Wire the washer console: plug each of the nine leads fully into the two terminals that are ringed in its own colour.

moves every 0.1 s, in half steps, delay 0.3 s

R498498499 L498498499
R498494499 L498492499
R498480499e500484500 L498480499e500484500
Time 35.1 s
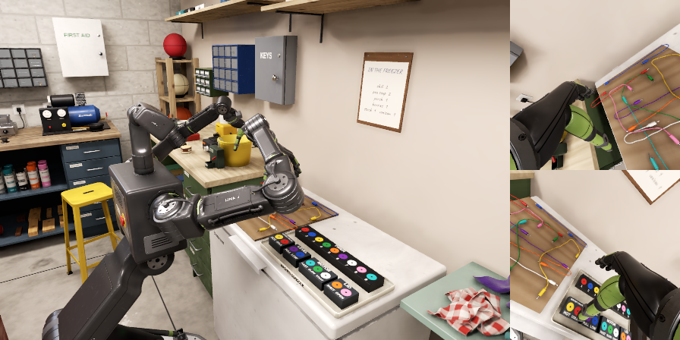C520 R523603525500600500583500555096t515488623i521606624m504606625r487607622l472604602e521583441 L491602615500600500416500445096t515512623i521394624m504394625r487393622l472396602e407594620

R498464499e500466500 L498464499e500468500
R498452499e500456500 L498452499e501456498
R497448497e500456503 L497448497e504454498
R497450497e500456503 L498450496e504456498
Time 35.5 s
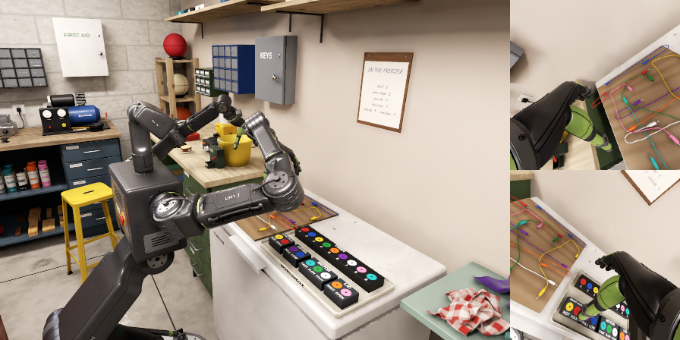C520 R524600525500600500583500555096t515488623i521606624m504606625r487607622l472604602e521581441 L491599615500600500416500445096t515512623i521394624m504394625r487393622l472396602e408592620

R498456499e502458501 L500454497e503458500
R498458499e500458500 L498456499e500458500
R498460499e500460500 L498458499e500460500
R497460497e500462500 L497460497e500462500
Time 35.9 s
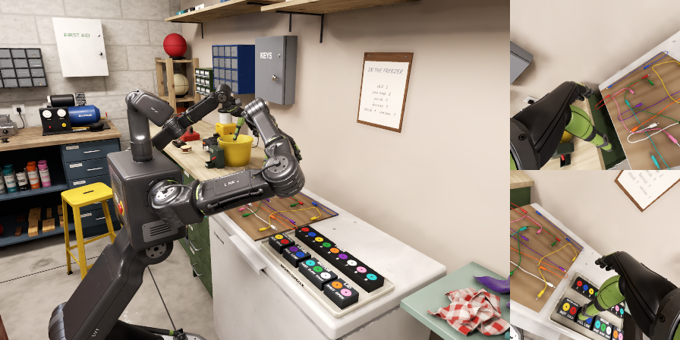C520 R523590525500600500583500555096t515488623i521606624m504606625r487607622l472604602e521571441 L491589615500600500416500445096t515512623i521394624m504394625r487393622l472396602e408582620

R497466497e501466498 L497466497e499466502
R498480499e503476497 L498480499e497476503
hold
R498498499
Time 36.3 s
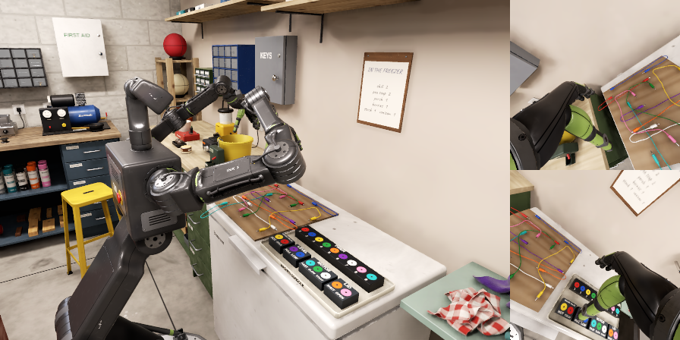C520 R523581525500600500583500555096t515488623i521606624m504606625r487607622l472604602e521562441 L491580615500600500416500445096t515512623i521394624m504394625r487393622l472396602e408573620

hold
hold
L494496498
L474496499500504500500
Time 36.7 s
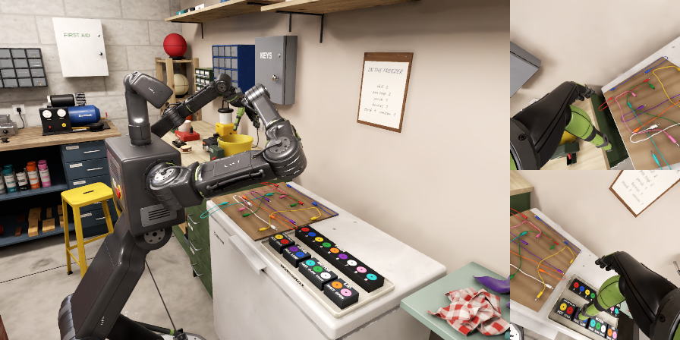C520 R524580525500600500583500555096t515488623i521606624m504606625r487607622l472604602e521559441 L492579615500600500416500445096t515512623i521394624m504394625r487393622l472396602e407570620

L450496499500510500500
L425496501500516500500
L407496504500518500500
L400496503500520500500
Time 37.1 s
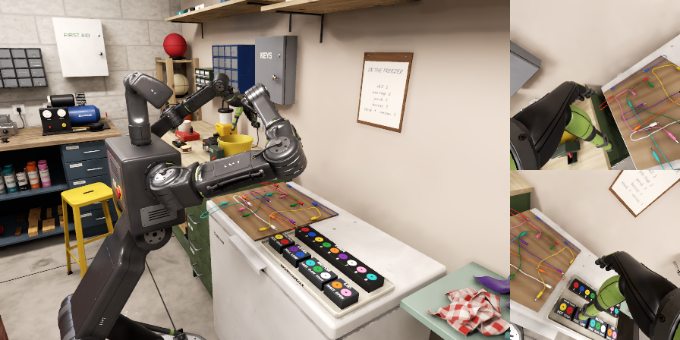C520 R524580525500600500583500555096t515488623i521606624m504606625r487607622l472604602e521559441 L488579615500600500415500447096t515512623i521394624m504394625r487393622l472396602e406571621

L400496503500520500500
L402498503499520502500
L402496503499520502500
L402496503499520502500
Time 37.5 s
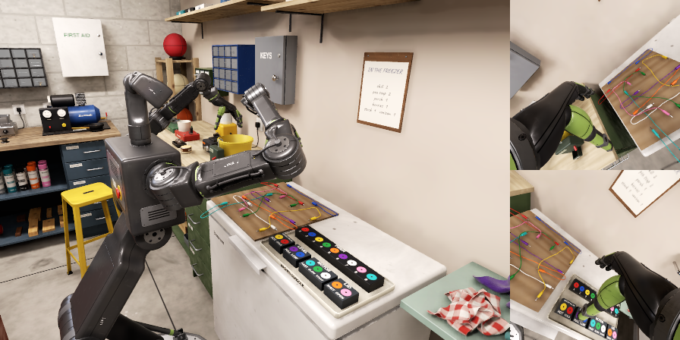C520 R523580525500600500583500555096t515488623i521606624m504606625r487607622l472604602e521559441 L468579616501600501408501460096t515512623i521394624m504394625r487393622l472396602e389575623

L401496502499520502500
L402496500499520502500
L404496501500518500500
L409496501500518500500
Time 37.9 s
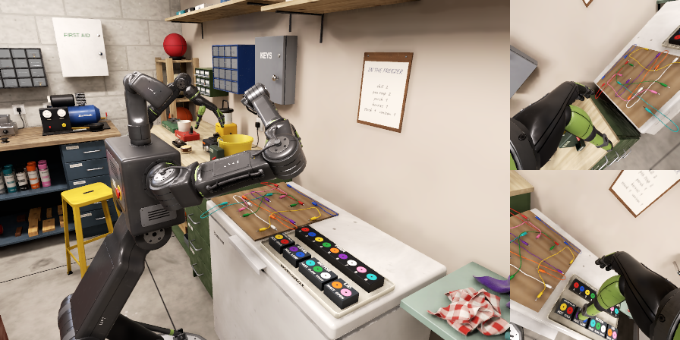C520 R523580525500600500583500555096t515488623i521606624m504606625r487607622l472604602e521559441 L447579617500600500403500474096t515512623i521394624m504394625r487393622l472396602e369579622

L421496500499516502500
L439496500500512503500
L457496500502510501500
L473498498
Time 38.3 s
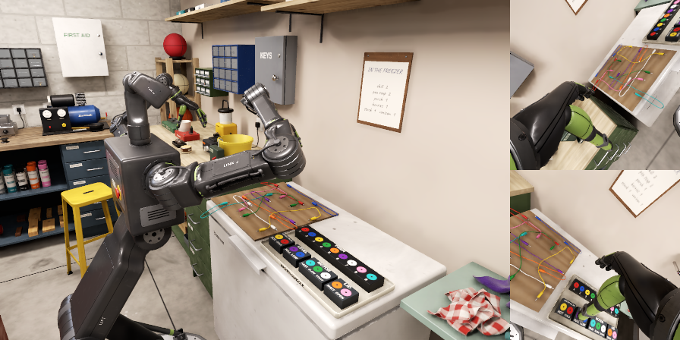C520 R523580525500600500583500555096t515488623i521606624m504606625r487607622l472604602e521559441 L426578618501600500401501488096t515512623i521394624m504394625r487393622l472396602e350582615

L484498497499502502500
hold
hold
hold
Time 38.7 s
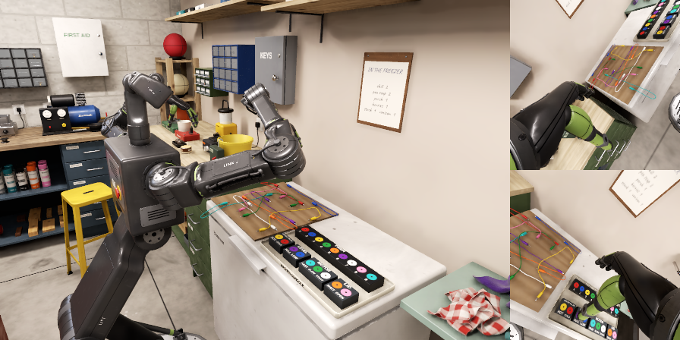C520 R523580525500600500583500555096t515488623i521606624m504606625r487607622l472604602e521559441 L418578619500600500400500494096t515512623i521394624m504394625r487393622l472396602e342583610

hold
L498496496
L500494494
L500494494
hold
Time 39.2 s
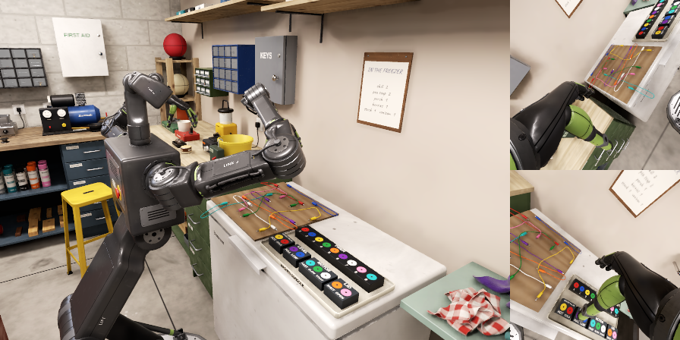C520 R523580525500600500583500555096t515488623i521606624m504606625r487607622l472604602e521559441 L417578619500600500400500494096t515512623i521394624m504394625r487393622l472396602e342583610

hold
Rm500499500
Ri498500500m500488501r500494501l500499500
Ri496500500m500457488r500467498l502482507
Ri495500500m502442464r502438474l505451500
Rm502457455r502445453l507438474
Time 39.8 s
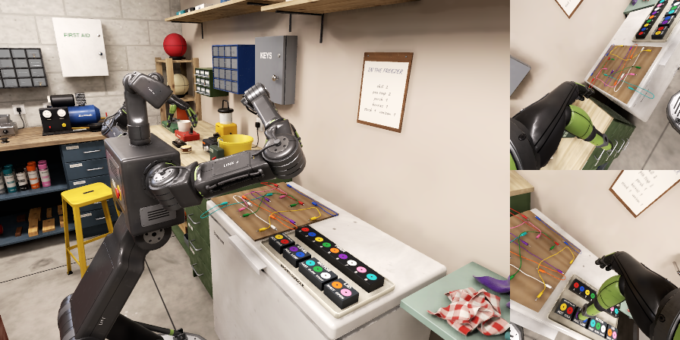C520 R523580525500600500583500555096t515488623i521606624m504606625r487607622l472604602e521559441 L417578619500600500400500494096t515512623i521394624m504394625r487393622l472396602e342583610

Ri498500500m502481466r503470452l505457455
Rl503485459
Rm500498493l500499480
Rm500499495l501500494
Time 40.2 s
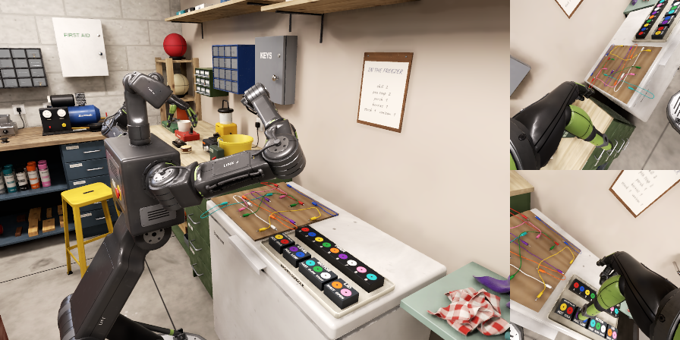C520 R523580525500600500583500555073t515488623i516605624m505548593r489546597l476554601e521559441 L417578619500600500400500494096t515512623i521394624m504394625r487393622l472396602e342583610

Rr500500498
R498500499502500501500l500501499
R495504506503500505500r500500498
R493510515506500508500r500500498
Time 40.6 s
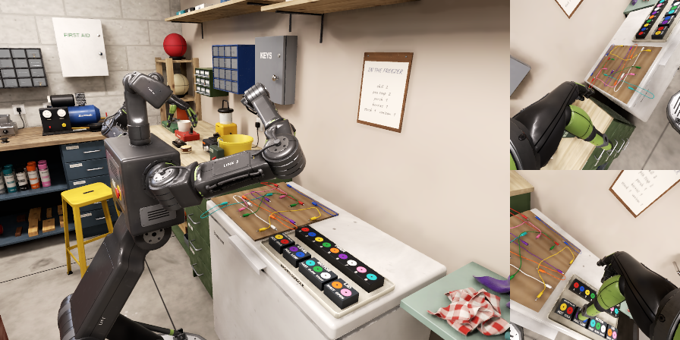C520 R523580525500600500583500555072t515488623i515605624m506544576r490539570l478538561e521559441 L417578619500600500400500494096t515512623i521394624m504394625r487393622l472396602e342583610

R490514521506502511500e502502507
R485518527508504515500r500501499e502500510
R481520534513504519500r500501499e504506514
R477526541514504523500e505510515
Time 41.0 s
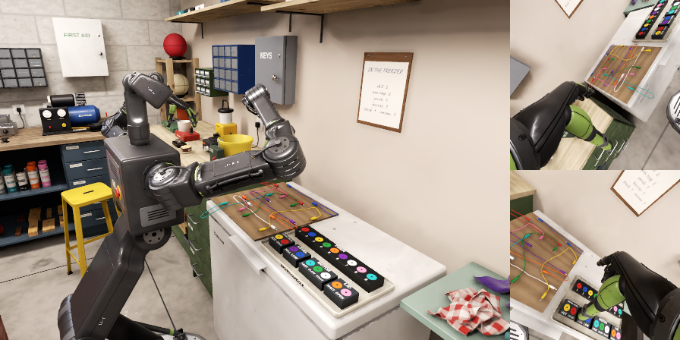C520 R522581527497600503583501555072t515488623i515605624m506543574r490539568l478539560e522560442 L417578618500600500400500494096t515512623i521394624m504394625r487393622l472396602e342583610

R474530546515506529500e504508520
R468530552517510533500e504508522
R463532555518512537500e506512524
R459534560519516543500e506514526
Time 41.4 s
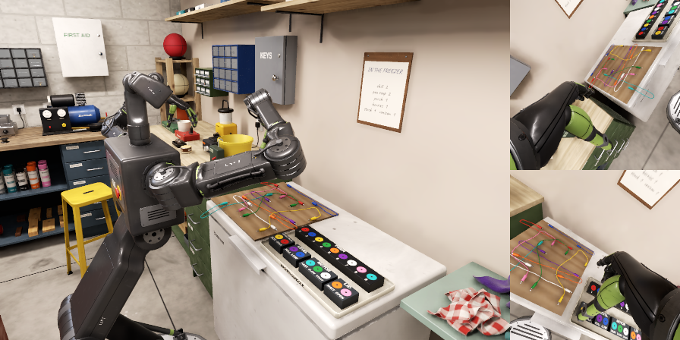C520 R518586536483598511584509553072t515488623i515605624m506543574r490540566l478539560e523561445 L417578619500600500400500494096t515512623i521394624m504394625r487393622l472396602e342583610

R456534563519520548500e505516528
R457536566518524553500e505518531
R455534567517528557500e504518535
R455532570515530563500e504522538
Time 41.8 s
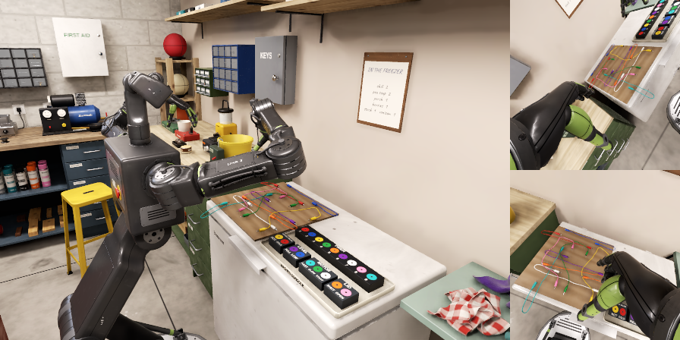C520 R509593549458587526584526548072t515488623i515605624m506543574r490540566l478539560e524563451 L417578619500600500400500494096t515512623i521394624m504394625r487393622l472396602e342583610

R457532571513534567500e503524539
R463532571511540570500e502524541
R468532570507544575500e500528543
R477534570506548579500e499530541
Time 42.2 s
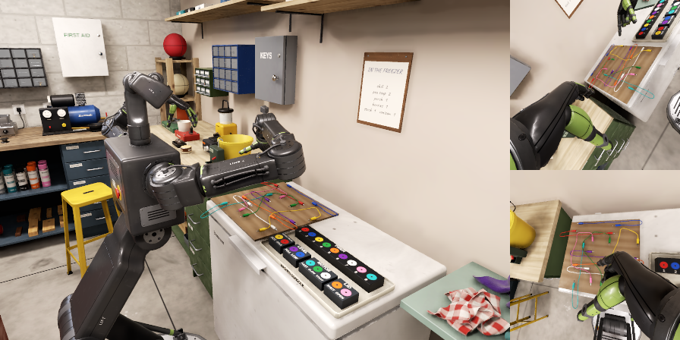C520 R498600566433558546574557537072t515488623i515605624m506543574r490540566l478539560e525567458 L417578618500600500400500494096t515512623i521394624m504394625r487393622l472396602e342583610

R487540568503552582500e496532544
R495544564499554584500e495536546
R505548562498556585500e492534546
R514552557501558585500e491538545
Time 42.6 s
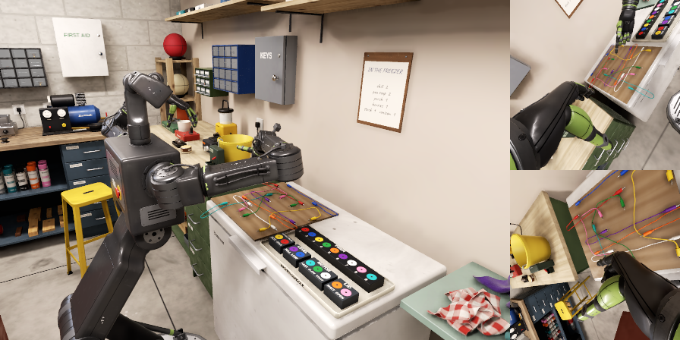C520 R491606583431515571541589521072t515488623i515605624m506543574r490540566l478539560e525573468 L417578619500600500400500494096t515512623i521394624m504394625r487393622l472396602e342583610

R522552551505558583500e488540545
R530538542510554577500
R538520536518552571500e488542532
R543488529532548564500e488540526
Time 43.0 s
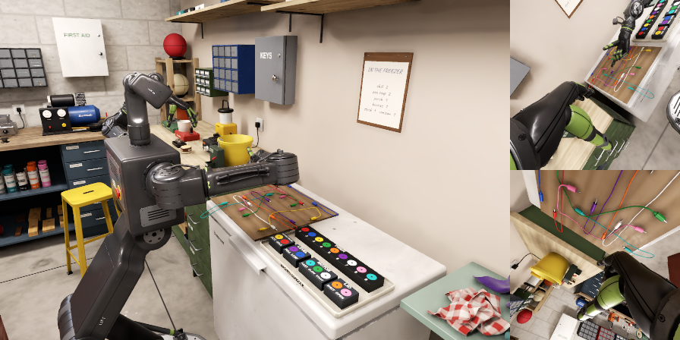C520 R494615599468481593486598515072t515488623i515606624m506543574r490540566l478539560e523581477 L417578619500600500400500494096t515512623i521394624m504394625r487393622l472396602e342583610

R547456522541546559500e489536522
R552428513550544559500e489532519
R558420503554542563500e488532516
R563410491560540565500e486532519
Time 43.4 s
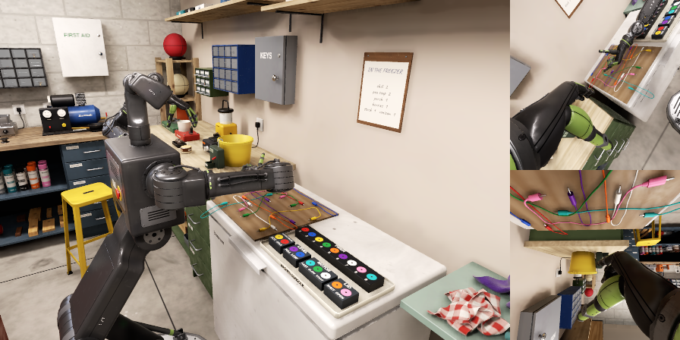C520 R504619608520464591447574541072t515488623i515606624m506543574r490540566l478539560e521590484 L417578619500600500400500494096t515512623i521394624m504394625r487393622l472396602e343583610

R568420474562540566500e486528519
R569432459563540565500e485524521
R569450448564540563500e483526522
R566468438565540562500e482528521
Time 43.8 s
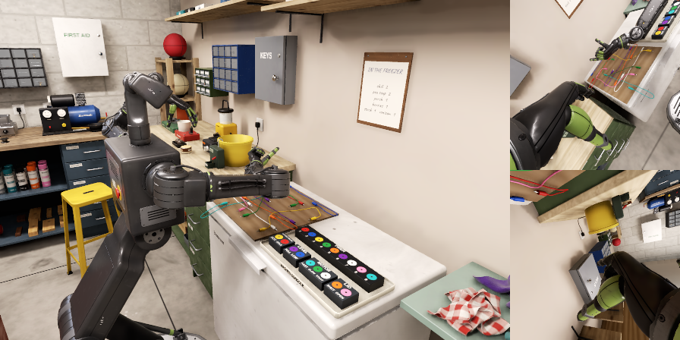C520 R518602608565455561442522579072t515488623i515606624m506543574r490540566l478539560e518597488 L417578619500600500400500494096t515512623i521394624m504394625r487393622l472396602e342583610

R563486430566540565500e482524521
R560512430566538573500e482516524
R547546448563532581500e481508528
R527564475550524580500e480498533
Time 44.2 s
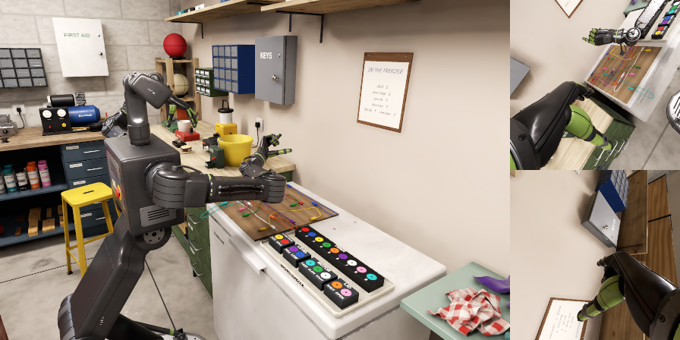C520 R535592596595477519473458587072t515488623i515606624m506543574r490540566l478539560e515602492 L417578618500600500400500494096t515512623i521394624m504394625r487393622l472396602e342583610

R507568498538514572500e484488528
R492564509530508566500e488482524
R482560511527508563500e489482522
R475556510526510559500e489484519
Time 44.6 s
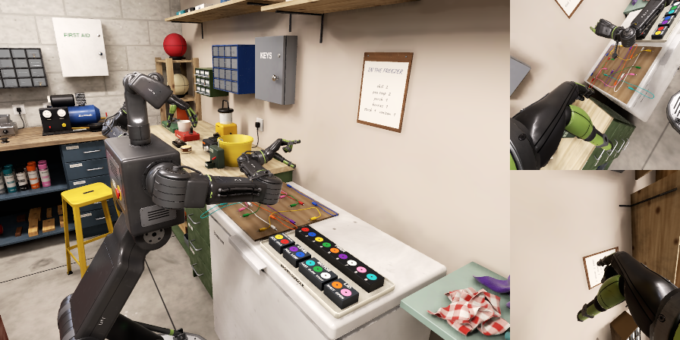C520 R545603585595532497527425560072t515488623i515606624m506543574r490540566l478539560e512604496 L417578618500600500400500494096t515512623i521394624m504394625r487393622l472396602e343583610

R469550508525514556500e487486521
R464544506522516554500e487484521
R461542503519516551500e490484518
R462536501518518547500e491484513
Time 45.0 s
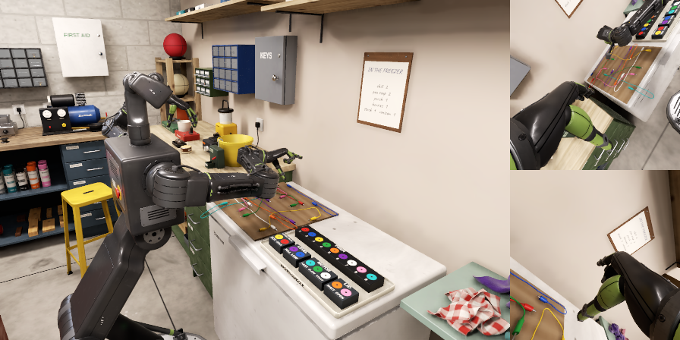C520 R541619588570572503565436541072t515488623i515606624m506543574r490540566l478539560e510601501 L417578619500600500400500494096t515512623i521394624m504394625r487393622l472396602e342583610

R467530495516520543500e495484509
R475524489514522536500e496482510
R485522484511524530500e499482504
R493516481509524526500e503476500
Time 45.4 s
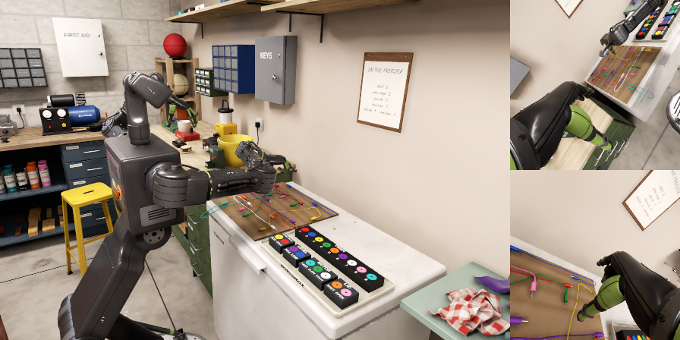C520 R531629590538592509589461523072t515488623i515606624m506543574r490540566l478539560e508598504 L417578619500600500400500494096t515512623i521394624m504394625r487393622l472396602e342583610

R502514476507524522500e505478497
R508510472506524518500e505482497
R514508472505524515500e507482492
R515506473505522512500e507480492 Le500504500
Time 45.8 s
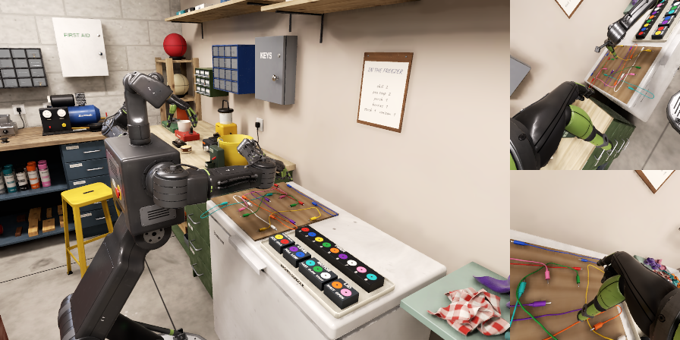C520 R527635588517598513598482503072t515488623i515606624m506543574r490540566l478539560e508593504 L417578618500600500400500494096t515512623i521394624m504394625r487393622l472396602e343583610

R514504475505520510500e507482492
R512504476503518505500e504486495
R513500479502514504500e504484495
R510500482502512504500e503490497
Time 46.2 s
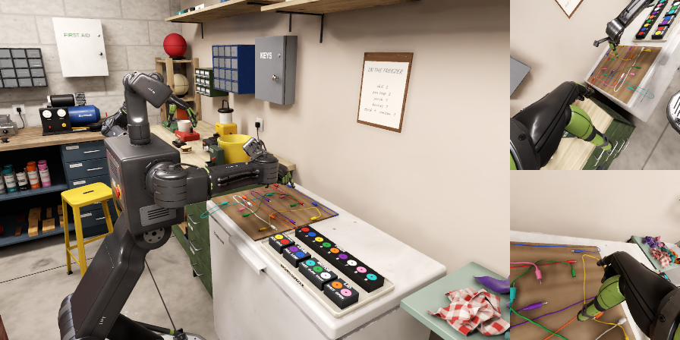C520 R529637582508599515599495485072t515488623i515606624m506543574r490540566l478539560e510589502 L417578618500600500400500494096t515512623i521394624m504394625r487393622l472396602e342583610

R506498487502508504500e501496498
R504498493502504501500e500498500
R502498494500502500500
hold
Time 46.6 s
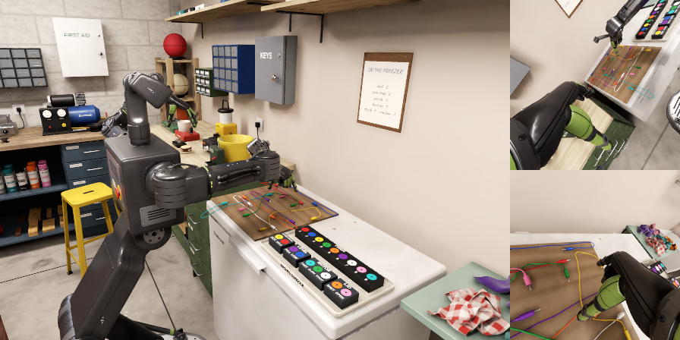C520 R532638579506599516596499473072t515488623i515606624m506543574r490540566l478539560e512586500 L417578618500600500400500494096t515512623i521394624m504394625r487393622l472396602e342583610

hold
R498498499
hold
R500490497t500510502i500490502
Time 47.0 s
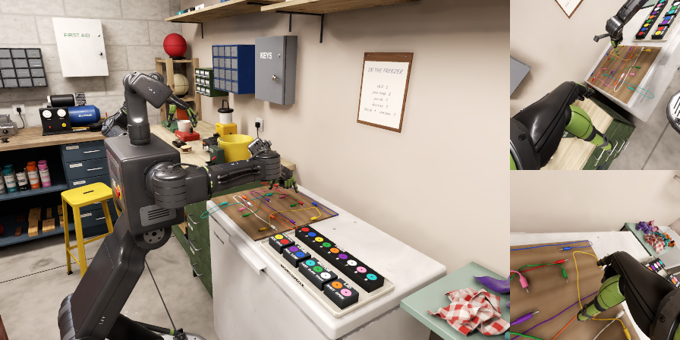C520 R532638578505599516596500471072t515488623i515606624m506543574r490540566l478539560e512586500 L417578619500600500400500494096t515512623i521394624m504394625r487393622l472396602e342583610

R500470497502496501500t500512501i500489501
R498460496503488500500t500513501i500487501
R500464494504478498500t500509497i500489492
R501474496506470500500t500510492i500487486
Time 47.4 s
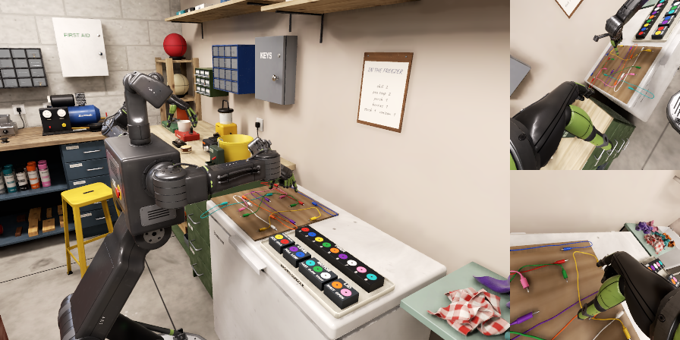C520 R532637578505599516596500472063t515493624i515599625m506543574r490540566l478539560e512586500 L417578619500600500400500494096t515512623i521394624m504394625r487393622l472396602e342583610

R501482496506466500500t500513483i500489483
R501486496506468500500i501490489
R500488497506470500500t501511490i502490496e516492469
R500490497504476501500t501510496i501490499
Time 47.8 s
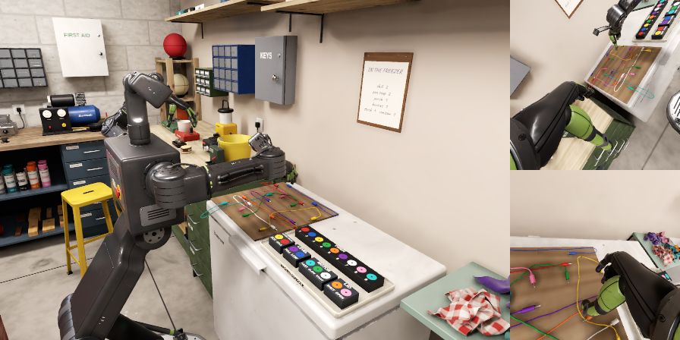C520 R532631578502598520599500490039t516508620i516581615m506543574r490540566l478539560e515582495 L417578618500600500400500494096t515512623i521394624m504394625r487393622l472396602e342583610

R500492497503484500500t501510499i500495500
R500494497503490500500t501508499i500495500
Rt500501499i501495498m500500499r500500499l501500499
Rt500496500i500497500m500501500r501500500l501500500
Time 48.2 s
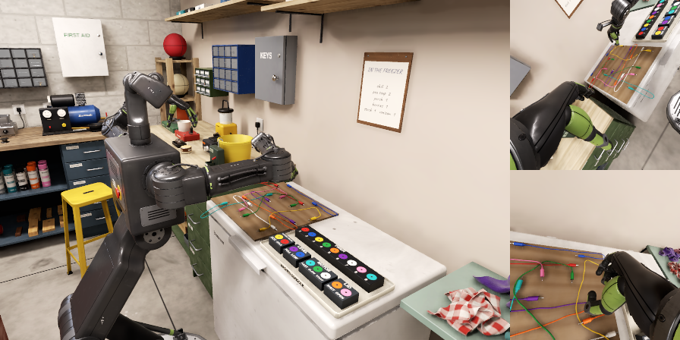C520 R532628578498597523600500510019t517522607i517569608m506543574r490540566l478539560e519581487 L417578618500600500400500494096t515512623i521394624m504394625r487393622l472396602e342583610

Rt500500501
Rt501503500m500500501
Rt500503499i500498499r499500500
R498498496t501510496i502489495m500500498r499500498l500500498
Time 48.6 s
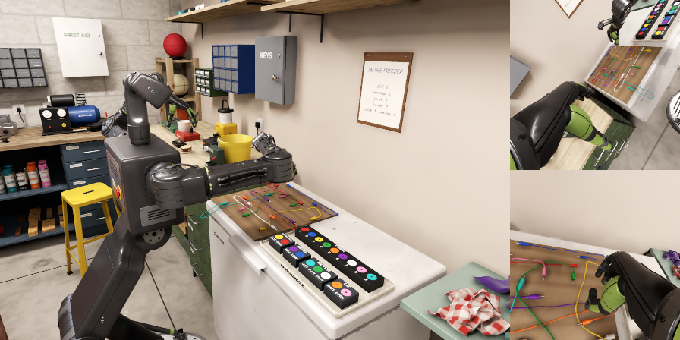C520 R532628578497597524599500513015t517524606i518565607m506543574r490540566l479539560e520581486 L417578619500600500400500494096t515512623i521394624m504394625r487393622l472396602e342583610

R497496495t500501500i500501500m500501500r499500500l500499500
R500496494i499503501m500500501
Rr500500501l500500501
hold
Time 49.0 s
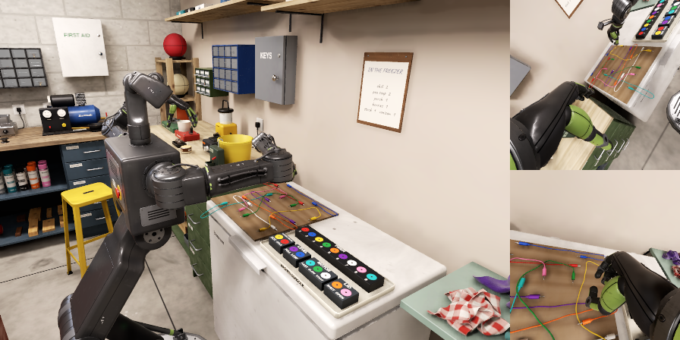C520 R532628578497597524599500513005t518531605i518560605m506543573r490540565l479539559e520581486 L417578619500600500400500494096t515512623i521394624m504394625r487393622l472396602e342583610

hold
B500500503
B502500513
B505500528
B507500543
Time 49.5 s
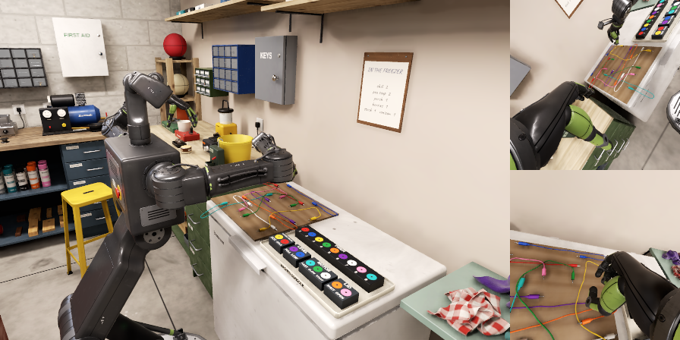C520 R532628577497597524599500513011t517529606i517565607m506543575r490540566l479539560e520581485 L417578619500600500400500494096t515512623i521394624m504394625r487393622l472396602e342583610

B508500554
B510499563
B511499569
B511500572
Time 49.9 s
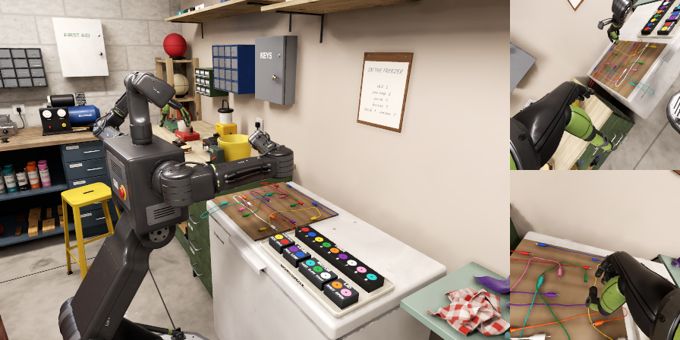C520 R525628590495597524597500522011t517529606i517565607m506543575r490540566l479539560e522581495 L407578620500600500401500484096t515512623i521394624m504394625r487393622l472396602e335583606

B511500569
B510500564
B508500555
B507500544
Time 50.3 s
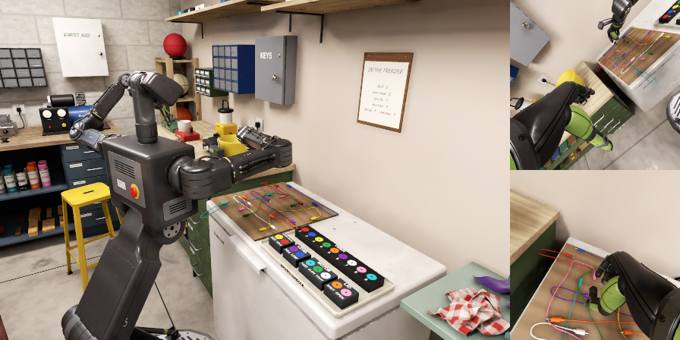C520 R506628615490597522591500542011t517529606i517565607m506543575r490540566l479539560e523581520 L384578619500600500407500464096t515512623i521394624m504394625r487393622l472396602e318583591

B505500530
B502500514
hold
hold
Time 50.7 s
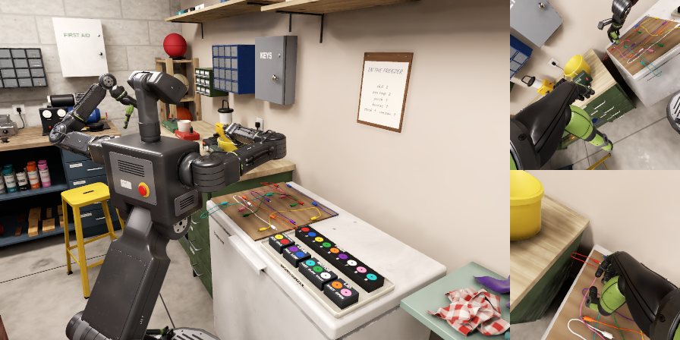C520 R489628631487597520583500556011t517529606i517565607m506543575r490540566l479539560e520581542 L368578616500600500414500450096t515512623i521394624m504394625r487393622l472396602e305583576

hold
hold
hold
R517504483502492501500
